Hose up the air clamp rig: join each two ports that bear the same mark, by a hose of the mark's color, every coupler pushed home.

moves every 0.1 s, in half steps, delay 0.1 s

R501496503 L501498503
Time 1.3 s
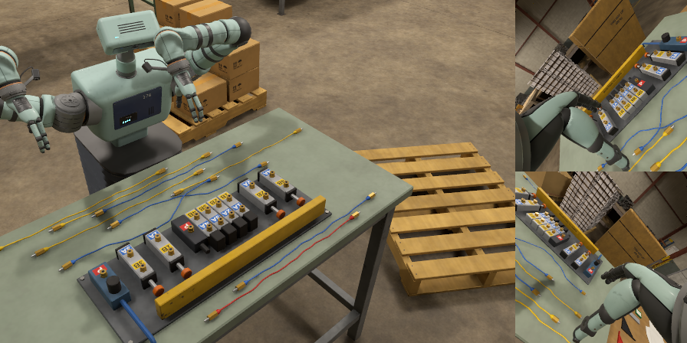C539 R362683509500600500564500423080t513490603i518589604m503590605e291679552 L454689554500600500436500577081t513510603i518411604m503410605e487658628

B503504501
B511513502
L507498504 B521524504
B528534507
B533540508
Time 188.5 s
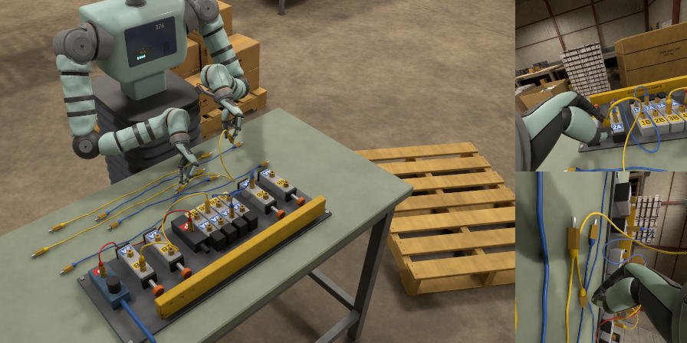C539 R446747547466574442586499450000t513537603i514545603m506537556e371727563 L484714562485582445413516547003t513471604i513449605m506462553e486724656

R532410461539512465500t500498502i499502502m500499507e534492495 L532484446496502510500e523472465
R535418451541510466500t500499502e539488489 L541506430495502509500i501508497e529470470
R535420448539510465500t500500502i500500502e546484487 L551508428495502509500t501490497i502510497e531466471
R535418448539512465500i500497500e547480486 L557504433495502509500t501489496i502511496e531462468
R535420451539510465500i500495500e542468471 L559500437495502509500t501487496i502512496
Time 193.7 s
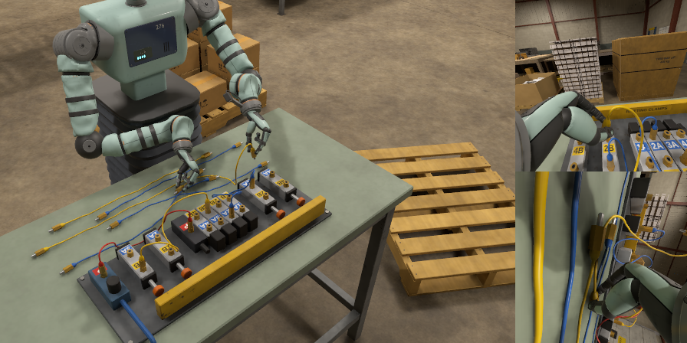C539 R445755547460564435586502449003t512527604i513549606m506537557e372727563 L502710537473577442413506549003t513471604i513449605m506462553e497711642

R497484503
R497478503m500500498
R499472501e505498497
R499474501t504508497i499493497m500501498e505496497
R499484501
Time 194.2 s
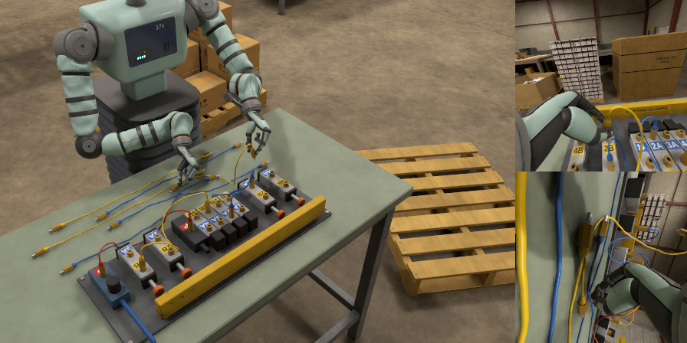C539 R444751547460564435586502449000t510536602i518539602m506537554e372727564 L502710537473577442413506549003t513471604i513449605m506462553e497711642

Rt503497503i496505503m499500509
Rt503498503i496504503
Rt502500502i496502501
R496498502500504500500t502493500i498508500
R492502503500508500500t501488500i498513500
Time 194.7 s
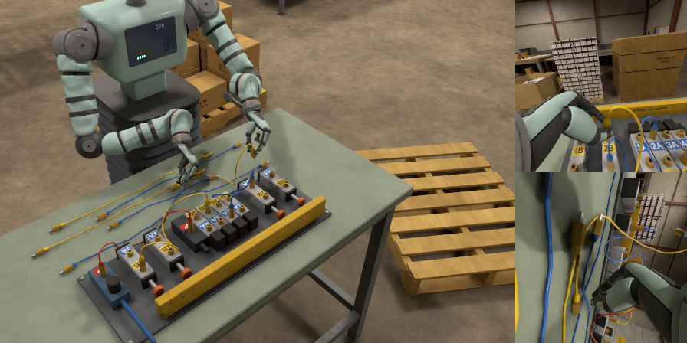C539 R444749547460564435586502449000t511534605i514544606m505537562e372726564 L502710537473577442413506549003t513471604i513449605m506462553e497711642

R488504505499512499500i499513500
R485504505499516499500
R486504506499516499500
R489502506499512499500
R492500503499508499500
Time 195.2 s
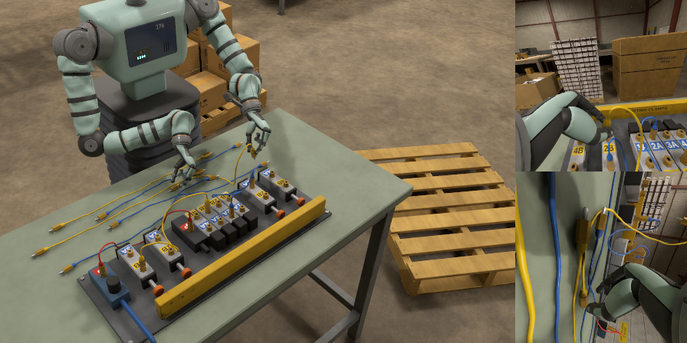C539 R441751548453564440579501439012t512522605i513556605m505537563e372729570 L502710537473577442413506549003t513471604i513449605m506462553e497711642

hold
R499498501
hold
hold
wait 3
R499506501500502500500t501503500i500498500
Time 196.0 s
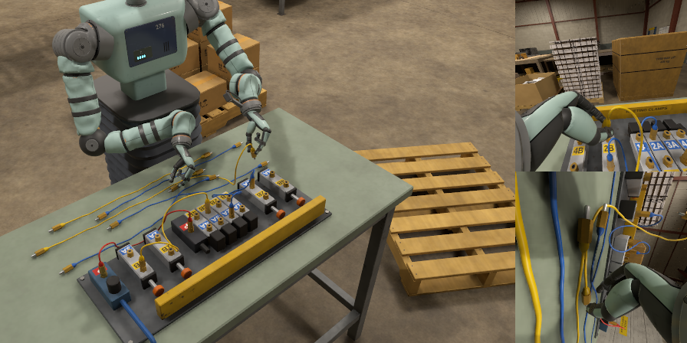C539 R440751548451564441577500436012t512522605i513557605m505537563e372730571 L502710537473577442413506549003t513471604i513449605m506462553e497711642

R497516503t501508499i501494499m500500498
R497518503t500503500i500498500m500500499
R499514501t500499500i499501500
R499506501m500500501
hold
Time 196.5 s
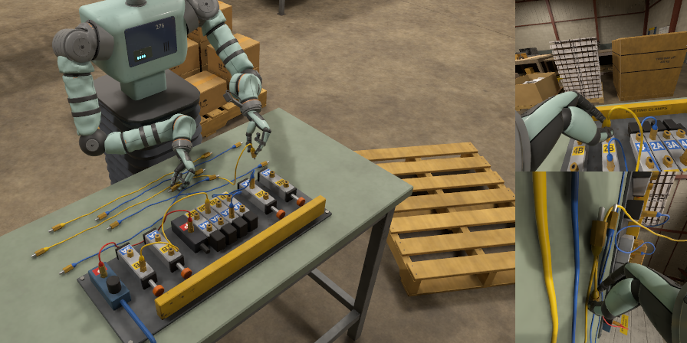C539 R440756548450564442576500435008t513525604i513555605m505537562e372730572 L502710537473577442413506549003t513471604i513449605m506462553e497711642

R499500501t500498500
Rt500498500
hold
Rt501498500
Rt501501500i500498500
Rt501504500i500496500
Ri500495500
Ri501495500
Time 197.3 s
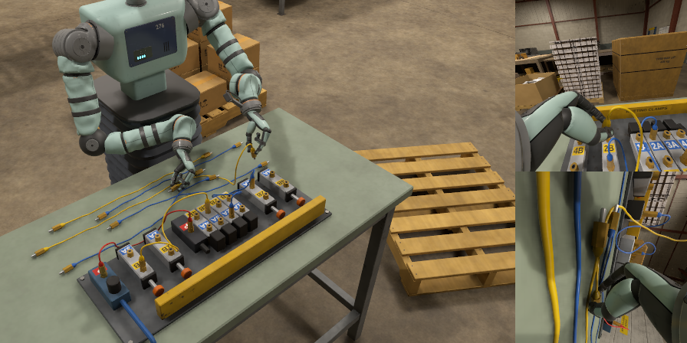C539 R440756548450564442576500435007t512525604i513554605m505537562e372730572 L502710537473577442413506549003t513471604i513449605m506462553e497711642

Rt501503501i501494500
Rt501501500i501496499
Rt501507498i502491497m500500498
Rt502513495i503485494m500500497
Rt502515494i503484494
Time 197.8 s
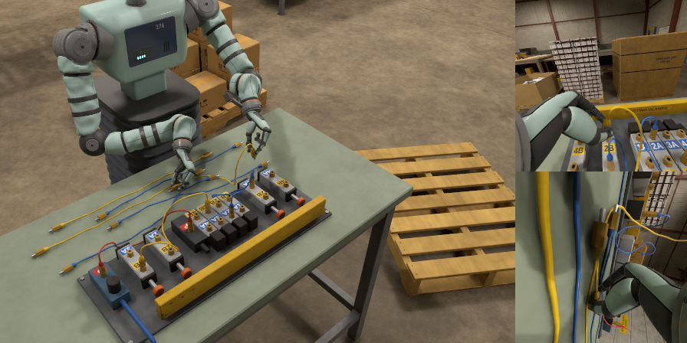C539 R440756548450564442576500435004t513527604i513551605m505537562e372730572 L502710537473577442413506549003t513471604i513449605m506462553e497711642

Rt501515494i502484494m500500497
Rt501514495
Rm500500497
Rt501512496i502486495
Rt502514495i503485494m500500497
hold
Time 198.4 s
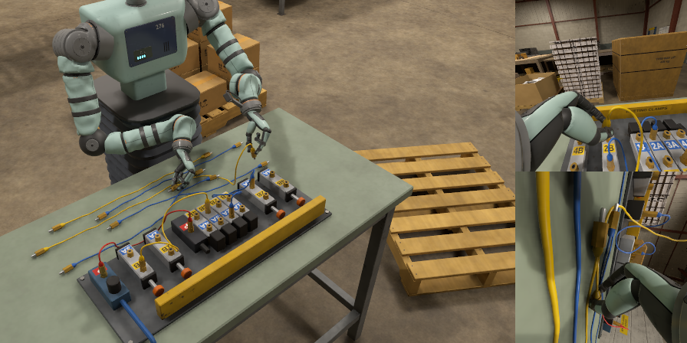C539 R440756548450564442576500435002t513528604i513550605m505537557e372730572 L502710537473577442413506549003t513471604i513449605m506462553e497711642

Rm500500498
Rt501514495m500500498
R499494501501500499500
R506468505508502491500e505500497 L504498496
R514438505517502481500t500512496i501488496m500501499 L509498490499500501500
R525418493527502470500t501511497i501489497 L515498486
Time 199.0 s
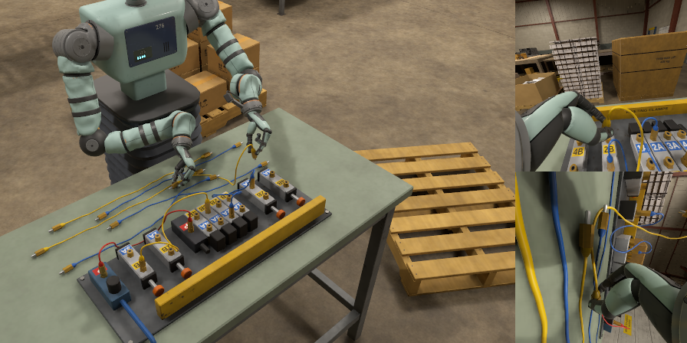C539 R441751549453569445576499435003t513528604i514550605m505537554e373730571 L503710536473576442413506549003t513471604i513449605m506462553e497710642

R531410477529502461500t501512496i502488496 L517498483497500503500
R533414463529502456500t501514496i502486495e515486474 L520500478499502504500
R534422455531500453500t501515495i502485494e512480462 L523504475499502504500
R535424451530500451500i502484494e509480463 L524510473496500504500t502492498
R534426450528500453500e509480463 L523518475496500504500t502490497i501509497
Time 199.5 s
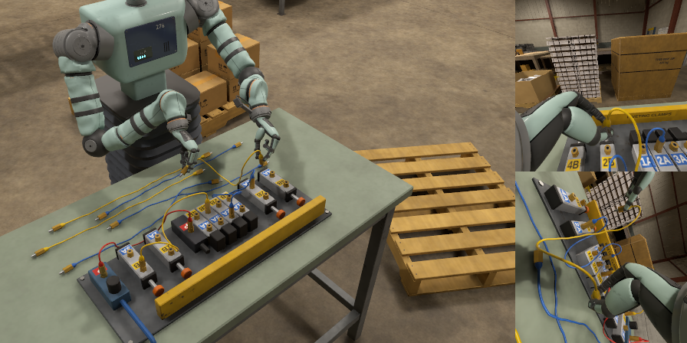C539 R452730541486595470573489432003t513528604i513550605m505538553e376728567 L508712530469574441413504550003t513471604i513449605m506462553e498706638

R533426451528500453500e508480464 L517526481499502504500t502488496i502511496
R535428451528500453500e511478467 L513534488499502504500t502487496i502513496
R542438444534502458500e521474465 L507534495497500503500t501486495i502514496
R550454435541502466500 L503532500t501490497i501509498
R560482430545500476500 L501530501499500501500t500493498i501507498
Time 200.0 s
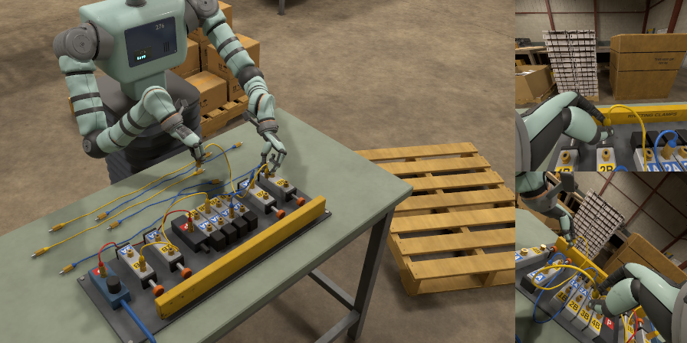C539 R465712526527596501565483426003t513528604i514550605m505538553e381722558 L512721525466572440414501551002t514470604i513449606m506462553e498705636

R561512431550498483500 L500528503
R541554454543500482500 L500526503499500501500
R516586479533502478500 L499520501499500501500t500493498
R500586494523504480500 L496516504499500501500
R494568500515504484500 L496512504
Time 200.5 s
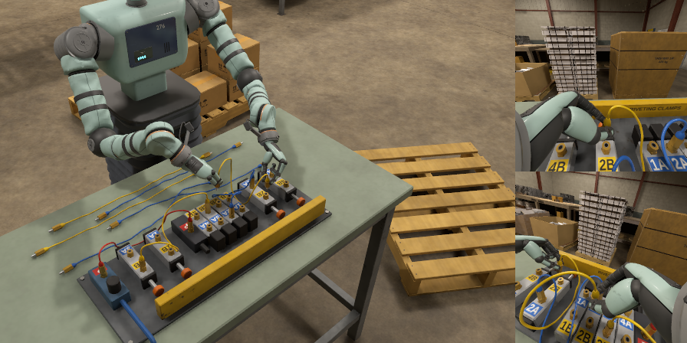C539 R476723514545581538564500423003t513528604i514550605m505538553e387717554 L513729525464571439414500551003t514471604i513449606m506462553e497707637

R496538504
R499514504t502516494i502485494 L500500503
R500502503500500500500
hold
hold
